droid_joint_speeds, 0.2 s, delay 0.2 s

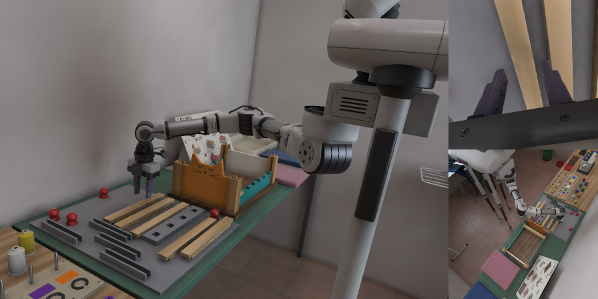R joints 41 91 -101 81 -87 79 130, 829 -8 828, 0 0 -100, -100 0 0, 43. Torso joints 637. Base. Camera 100 805 1318, 44 -85 -27, -87 -48 10

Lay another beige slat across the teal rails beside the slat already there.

[-0.07, -0.12, -0.10, -0.07, -0.09, -0.11, 0.02, 0.61, 0.000, 0.000, 0.000, 0.00]
